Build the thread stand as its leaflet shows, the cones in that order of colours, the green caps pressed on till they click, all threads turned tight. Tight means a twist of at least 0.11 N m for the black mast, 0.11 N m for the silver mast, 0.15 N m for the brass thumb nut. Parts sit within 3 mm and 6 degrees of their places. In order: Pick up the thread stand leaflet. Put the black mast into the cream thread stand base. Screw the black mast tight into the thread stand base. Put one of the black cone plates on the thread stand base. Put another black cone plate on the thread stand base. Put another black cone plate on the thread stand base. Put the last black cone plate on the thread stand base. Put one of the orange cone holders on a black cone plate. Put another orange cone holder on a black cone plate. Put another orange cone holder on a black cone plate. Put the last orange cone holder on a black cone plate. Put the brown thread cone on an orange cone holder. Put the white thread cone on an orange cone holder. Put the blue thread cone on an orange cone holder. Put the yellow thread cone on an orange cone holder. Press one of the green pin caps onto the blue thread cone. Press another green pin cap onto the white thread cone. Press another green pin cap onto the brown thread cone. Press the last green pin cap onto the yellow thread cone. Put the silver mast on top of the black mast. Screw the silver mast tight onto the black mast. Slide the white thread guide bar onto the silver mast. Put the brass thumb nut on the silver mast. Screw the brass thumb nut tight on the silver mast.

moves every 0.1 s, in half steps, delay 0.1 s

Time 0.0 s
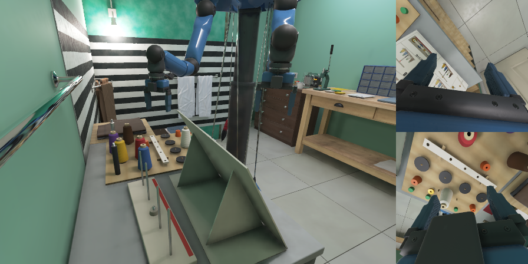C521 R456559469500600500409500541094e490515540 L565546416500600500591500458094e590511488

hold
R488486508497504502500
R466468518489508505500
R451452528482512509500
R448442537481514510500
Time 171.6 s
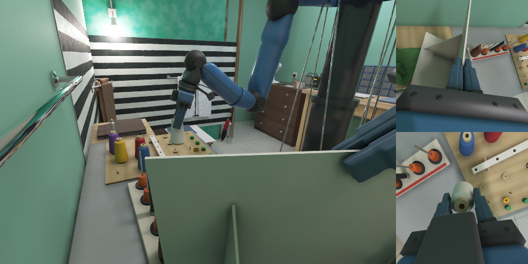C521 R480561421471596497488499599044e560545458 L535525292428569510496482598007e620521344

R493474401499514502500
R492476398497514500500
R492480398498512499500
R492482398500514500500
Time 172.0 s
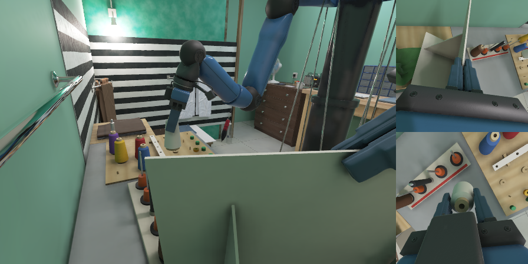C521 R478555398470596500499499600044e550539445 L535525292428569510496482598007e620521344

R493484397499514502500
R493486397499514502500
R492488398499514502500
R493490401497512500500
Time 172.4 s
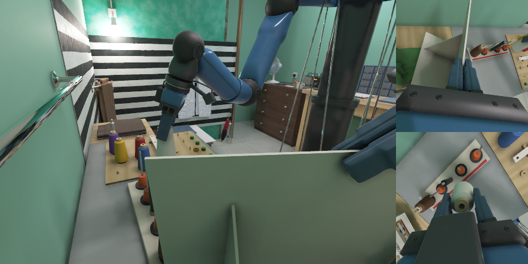C521 R477553375470595504511499599044e543531429 L535526292428569510496482598007e620521344

R493494410497512500500
R495502424499510502500
R495508439500506500500
R496512461
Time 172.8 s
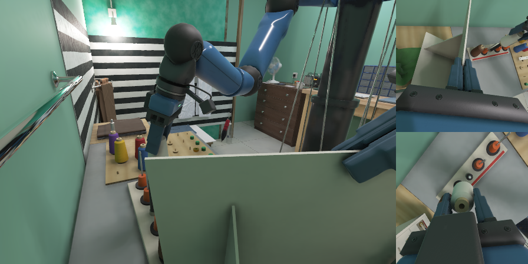C521 R475553356471595507520499598044e539519415 L535526292428569510496482598007e620521344

R499512479497502500500
R499508492
hold
hold
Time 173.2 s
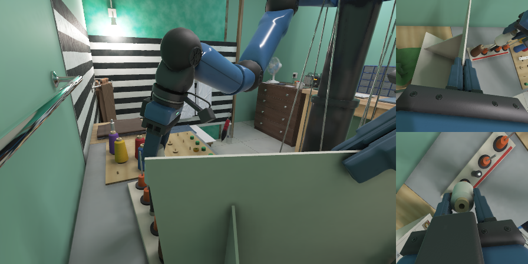C521 R475555351471595506521500598044e538515411 L535526292428569510496482598007e620521344

hold
hold
R502502501
R503506503
R503510503
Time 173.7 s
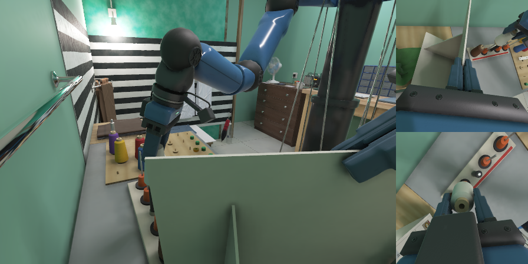C521 R475555351471595506521500598044e538515411 L535526292428569510496482598007e620521344

R500516503
R500528503
R502540501
R500560500
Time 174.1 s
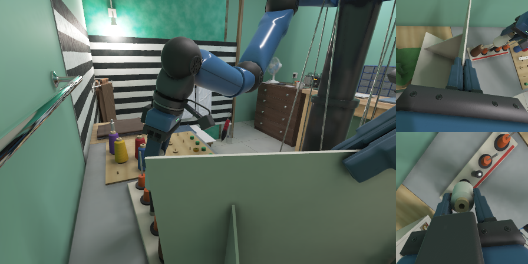C521 R475560351471595506521500598044e538516412 L535525292428569510496482598007e620521344

R500578500
R502580501
R502570501
R502550501
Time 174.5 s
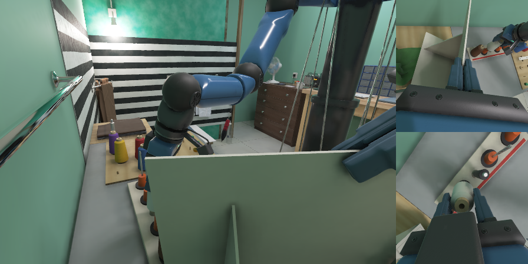C521 R475576351471595507521499598044e539517412 L535526292428569510496482598007e620521344

R502532501
R500524500
R500522500
R502520501
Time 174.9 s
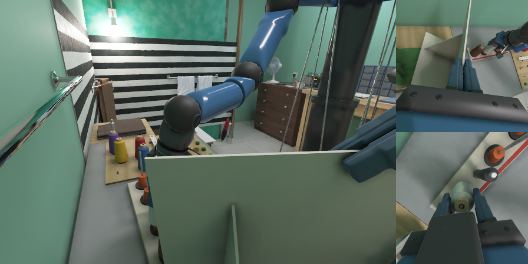C521 R475585351471595506521500598044e538516412 L535525292428569510496482598007e620521344

R502516501
R500510500
R500506500
hold
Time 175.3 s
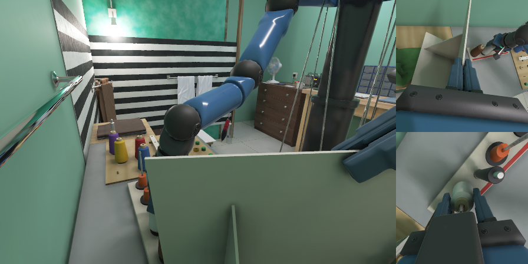C521 R475589351471595506521500598044e538515411 L535526292428569510496482598007e620521344

hold
R500498503500500500514
hold
hold
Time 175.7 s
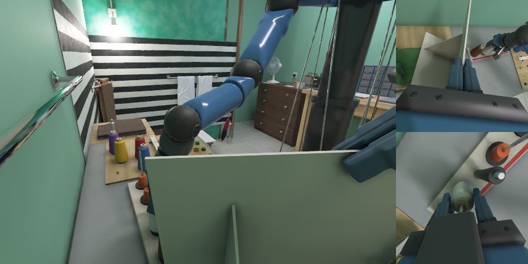C521 R475590351471595506521500598044e538515411 L535526292428569510496482598007e620521344

hold
hold
hold
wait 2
R510468498
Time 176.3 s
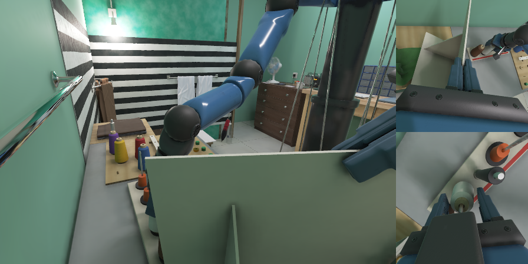C521 R475590351471595506521500598058e538515411 L535525292428569510496482598007e620521344

R520434498
R517420508500496500500
R504420524500492497500
R487436551501488493500
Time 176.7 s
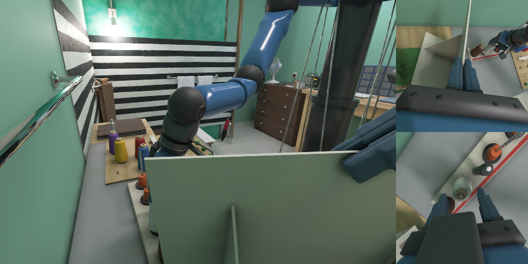C521 R477578352471595506520500598058e541519414 L535526292428569510496482598007e620521344

R471458577500482490500
R465472588499480489500
R463478591499480489500
R464484592500478490500
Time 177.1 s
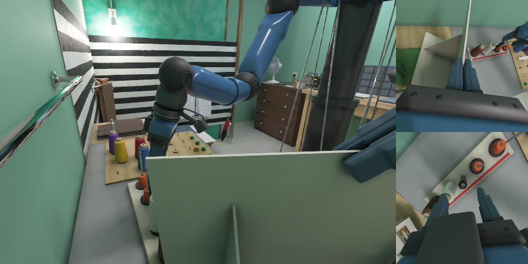C521 R472567366476597502507500600058e539525424 L535526292428569510496482598007e621521344

R465490590502478491500
R465496590503480490500
R464504592502480488500
R464512592500480490500
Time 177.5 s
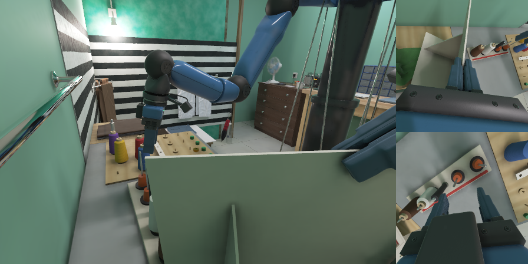C521 R464565386484599499491500600058e535528434 L535525292428569510496482598007e620521344

R465520590502480491500
R467526589505480491500
R466530586505482491500
R469530580503484493500
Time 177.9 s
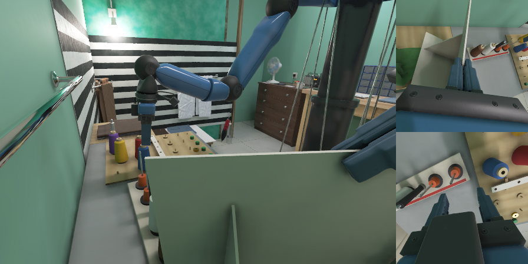C521 R456569406492600498475500597058e530529443 L535525292428569510496482598007e620521344

R472528573502484494500
R476522561502486494500
R481516549501490496500
R487512536501494498500
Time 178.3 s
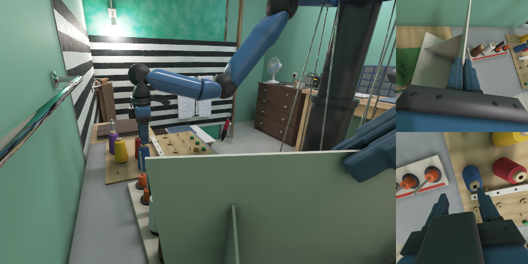C521 R450576422498600499463500593058e526528449 L535525292428569510496482598007e620521344

R493508525501496498500
R497504513
hold
hold
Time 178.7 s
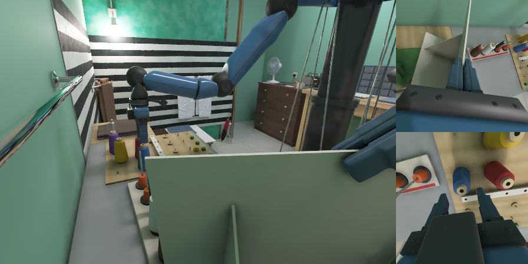C521 R447578428500600500459500591058e524527451 L535525292428569510496482598007e620521344

hold
R500520500
R498542499
R498546499
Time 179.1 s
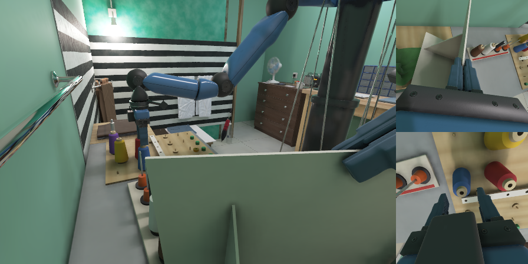C521 R447581428500600500460500591058e524527451 L535525292428569510496482598007e620521344

R500540500
R500536500
R500532500
R502518501
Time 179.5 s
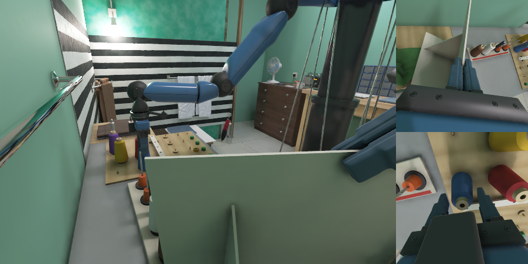C521 R447591428500600500460500592058e524527451 L535526292428569510496482598007e620521344

R502504501
hold
hold
R500498500500498500460
R500500500500498500460
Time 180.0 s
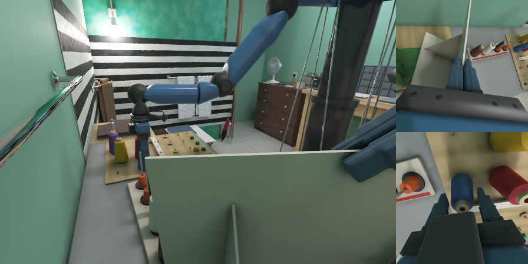C521 R447592428500600500459500591058e524527451 L535525292428569510496482598007e620521344

R502500501500500500460
R502498501
R502498501500500500460
R500498500500500500460
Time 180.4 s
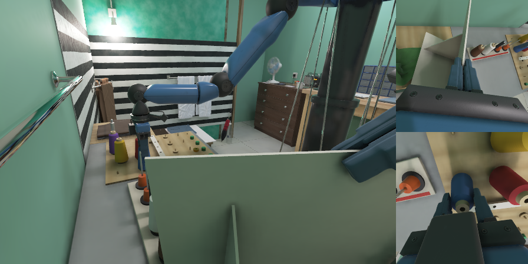C521 R447592428500600500459500591044e524527451 L535526292428569510496482598007e620521344

R500498500500500500490
R500498500500500500490
R502498501500500500490
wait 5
R500476500
R501452498500502500500
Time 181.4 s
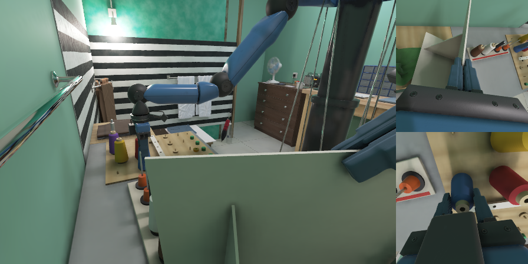C521 R447592428500600500459500591044e524527451 L535526292428569510496482598007e620521344

R504432488500508500500
R509420476500512500500
R512414463500518500500
R515414456500522500500
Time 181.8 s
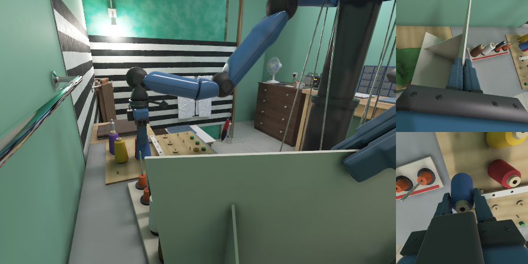C521 R448576424499600500466500594044e524527450 L535525292428569510496482598007e620521344

R517418447500524500500
R518422443499526502500
R518430437495528506500
R517442431491528511500
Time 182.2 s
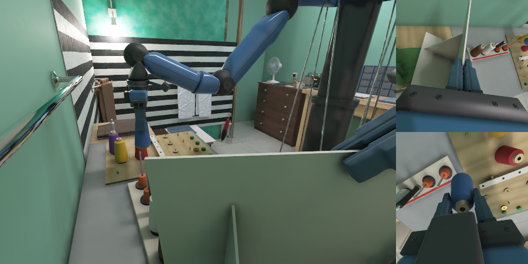C521 R452558412497600499485500599044e523524444 L535526292428569510496482598007e620521344

R522460422494528508500
R526476413496528502500
R527494416499524494500
R526506426504520488500
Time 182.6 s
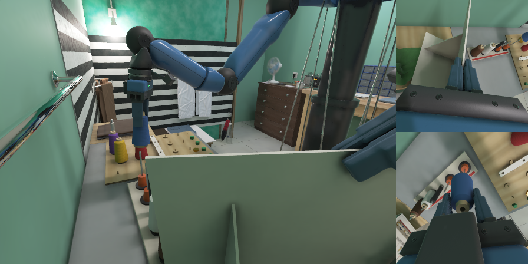C521 R457551394493600497506503600044e525522436 L535525292428569510496482598007e620521344

R522512438503518490500
R518512450502514494500
R514508467501508498500
R509504479500506500500
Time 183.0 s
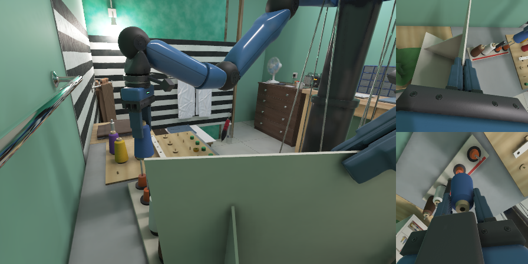C521 R462554380500600501519499598044e524516427 L535526292428569510496482598007e620521344

R506502489
hold
hold
hold
hold
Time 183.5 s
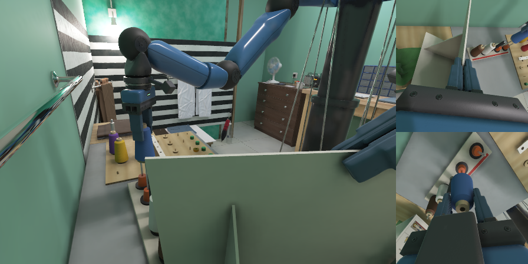C521 R462554378500600501521500598044e524516425 L535526292428569510496482598007e620521344

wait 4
R502502501
R500508503
R500514503
R502518501
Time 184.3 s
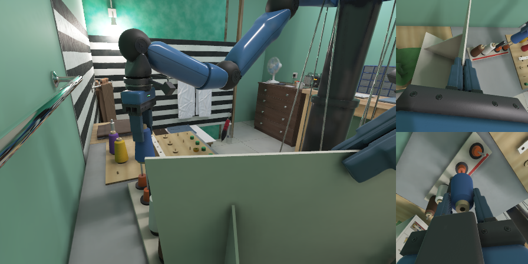C521 R462555379500600501521500598044e524516426 L535526292428569510496482598007e620521344

R502526501
R502538501
R500560500
R500578500
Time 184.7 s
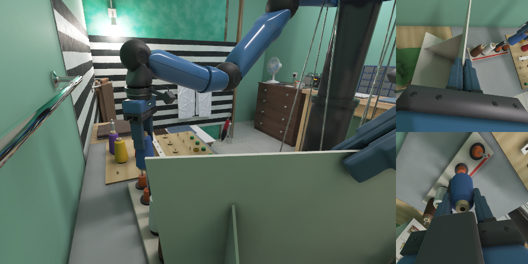C521 R462562379500600501521499598044e525517426 L535525292428569510496482598007e620521344

R502580501
R502572501
R502550501
R502532501
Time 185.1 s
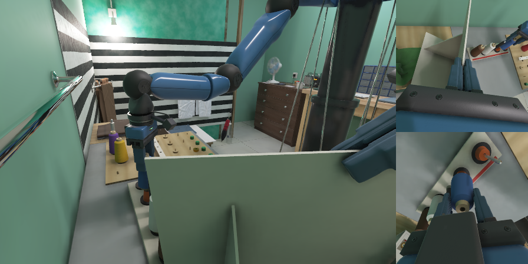C521 R462579379500600501521499598044e526519427 L535526292428569510496482598007e620521344

R502524501
R499522502
R499520502
R502516501
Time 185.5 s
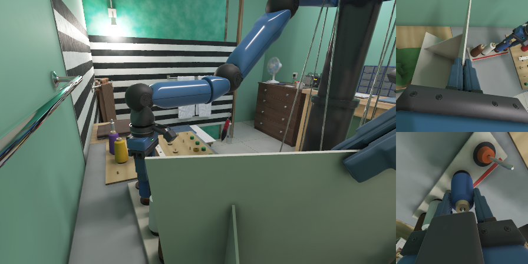C521 R462586379500600501521499598044e526518427 L535525292428569510496482598007e620521344

R502510501
R500506500
hold
hold
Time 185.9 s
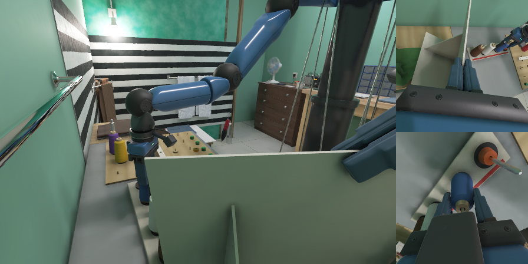C521 R462589379500600501521500598044e525518427 L535526292428569510496482598007e620521344

R502498501500500500514
hold
hold
hold
hold
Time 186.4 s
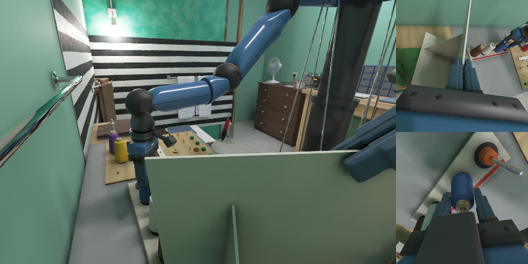C521 R462589379500600501521499598055e525518427 L535526292428569510496482598007e620521344

hold
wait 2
R502466501
R500430503
R493420515499496502500
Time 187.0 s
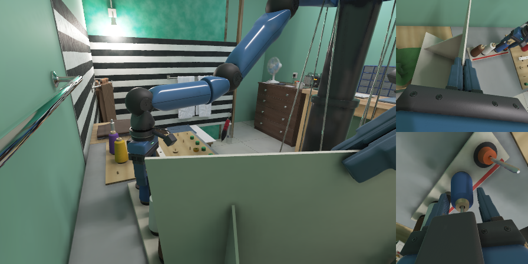C521 R462586379500600501521499598058e526518427 L535526292428569510496482598007e620521344

R482426532500492503500
R467444556502486507500
R453464577502480510500
R447474588501478511500
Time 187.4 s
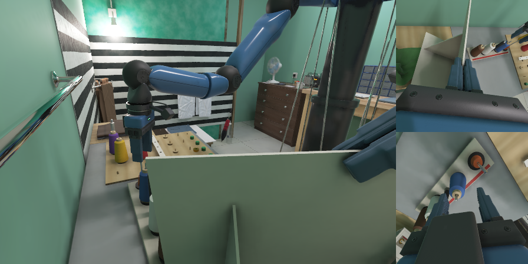C521 R458571385496600501514500599058e526520431 L536525292428568510496482598007e621521344

R447476588501478511500
R447486588501476511500
R447494588500476510500
R448504586500476510500
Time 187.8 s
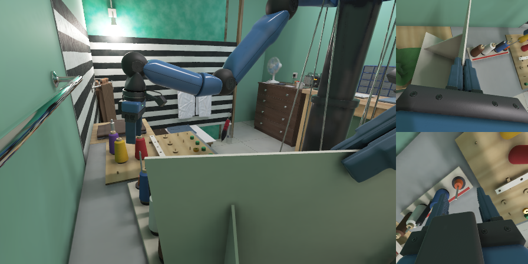C521 R446566405488599499496500600058e524523440 L535525292428569510496482598007e620521344

R448512586500476513500
R450522583498478512500
R450528581498478512500
R452532575498480512500
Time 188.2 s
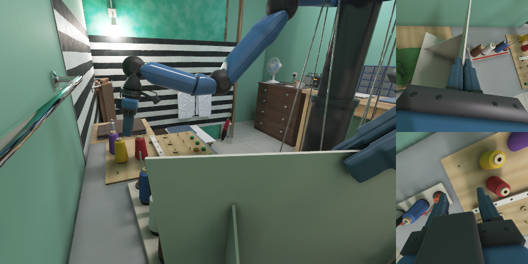C521 R434569424480598495478500598058e521525450 L535525292428569510496482598007e621521344

R459530567497482510500
R466524558497484507500
R472520547498486506500
R481514533499490504500
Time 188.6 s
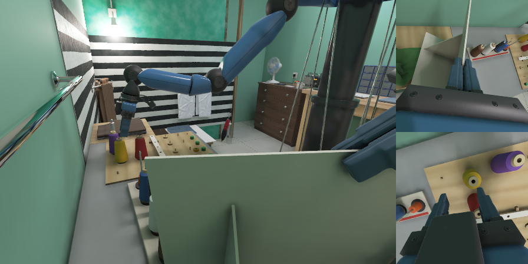C521 R425576439475596490464500593058e518524458 L535525292428569510496482598007e620521344

R488510521499494504500
R494504511
hold
hold
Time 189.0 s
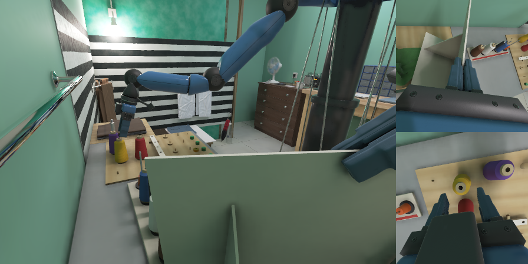C521 R421579444473595488459500591058e517523460 L535525292428569510496482598007e620521344

R500498500
hold
R496510499
R491532495
R488544493
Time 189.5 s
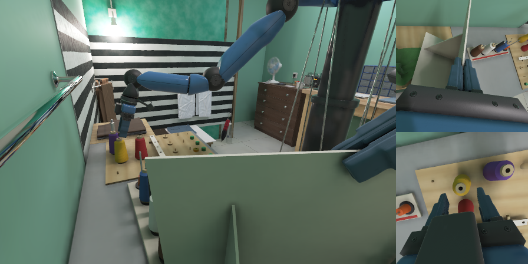C521 R421580444473595488459500591058e516522460 L535525292428569510496482598007e620521344

R488542493
R489536494
R490534497
R493524499
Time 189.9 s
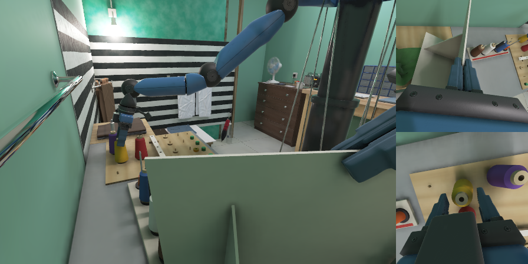C521 R418589442473595488459500591058e512518459 L535526292428569510496482598007e620521344

R497510500
hold
hold
hold
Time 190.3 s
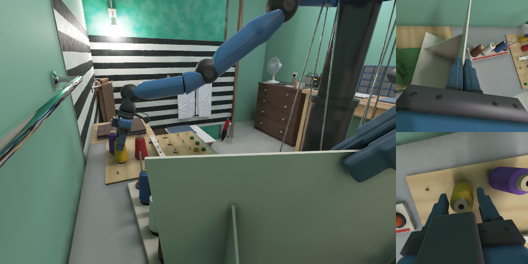C521 R417593442473595488459500591058e510515459 L535525292428569510496482598007e620521344

R502498501500500500460
R502500501500500500460
R500500500500500500460
R500498500500500500460
R502498501500500500490
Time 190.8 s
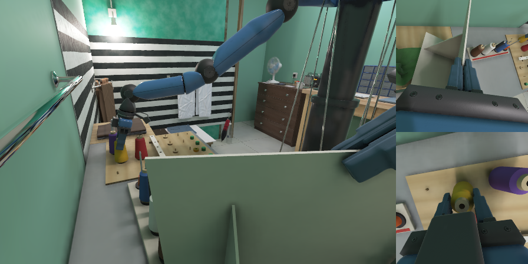C521 R417593442473595488459500591043e510515459 L535525292428569510496482598007e620521344

R502498501500500500490
R500498500500500500490
hold
hold
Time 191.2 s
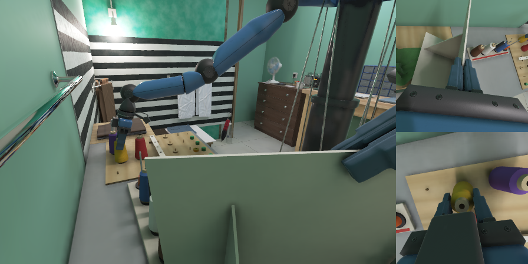C521 R417593442473595488459500591042e510515459 L535525292428569510496482598007e620521344

R502498501
hold
hold
hold
R500476500
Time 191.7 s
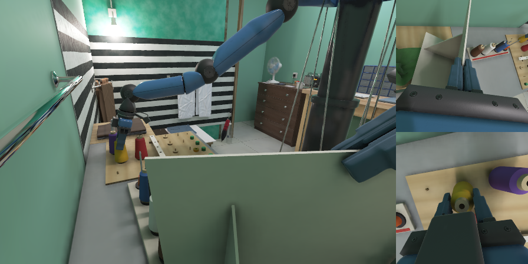C521 R417593442473595488459500591042e510515459 L535525292428569510496482598007e620521344

R503450500
R510432490
R518420478
R529418464
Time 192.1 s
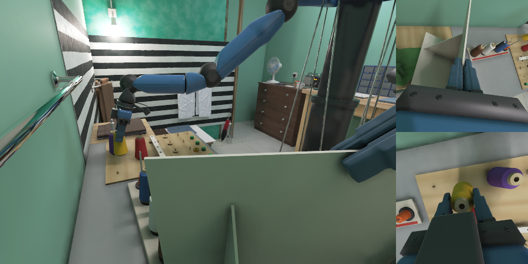C521 R418581440473595488459500591042e513519459 L535526292428569510496482598007e620521344

R538422453
R540426447
R541430443
R548438438
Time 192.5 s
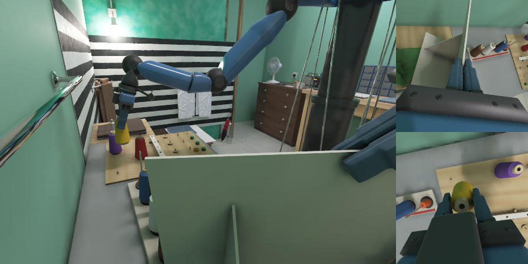C521 R426564430472595488459499591042e519524455 L535526292428569510496482598007e620521344

R553450432
R556464427
R557476423
R555490426
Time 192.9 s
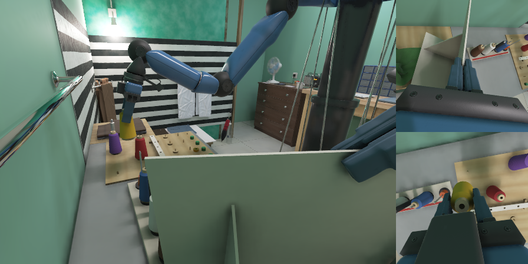C521 R438554415472595488459499591042e524526448 L535525292428569510496482598007e620521344

R551498433
R544504446
R534506458
R524504470
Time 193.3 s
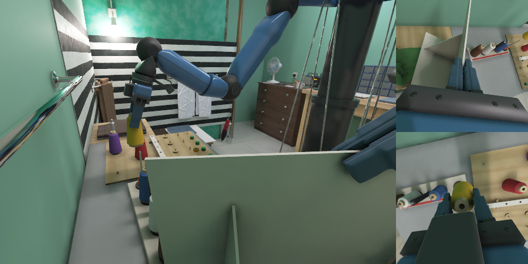C521 R449554401473595488459499591042e530529442 L535526292428569510496482598007e620521344

R516502480
R509500489
hold
hold
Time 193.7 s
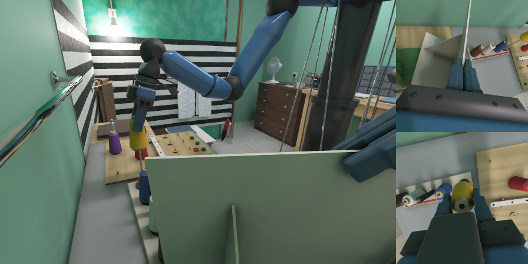C521 R452555397473595488459500591042e532529441 L535526292428569510496482598007e620521344

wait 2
R503504503
R504508501
R504512501
R502516501
